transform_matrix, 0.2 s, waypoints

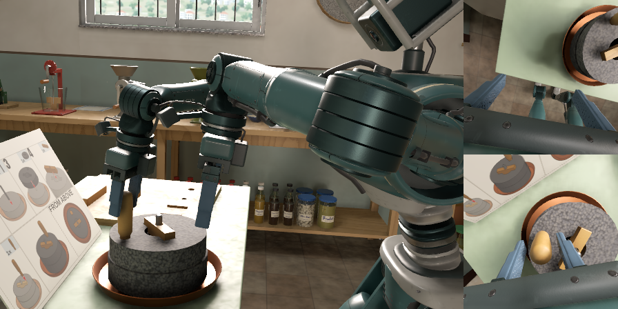R 569 49 167, 17 -5 -98, -29 -96 0, 50. L 394 201 230, 14 1 -99, 0 -100 -1, 110. Base. Camera 344 883 473, 2 -97 -22, -100 -3 5
right matrix: 0.942 -0.291 0.168 0.569 -0.286 -0.957 -0.050 0.049 0.175 -0.001 -0.985 0.167; gripper: 0.050
left matrix: 0.990 0.005 0.143 0.394 0.004 -1.000 0.006 0.201 0.143 -0.005 -0.990 0.230; gripper: 0.110
base: 0.000 0.000 0.000

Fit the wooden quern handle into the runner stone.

right matrix: 0.942 -0.291 0.166 0.568 -0.286 -0.957 -0.051 0.048 0.174 0.000 -0.985 0.198
left matrix: 0.990 0.005 0.143 0.394 0.004 -1.000 0.006 0.201 0.143 -0.006 -0.990 0.230
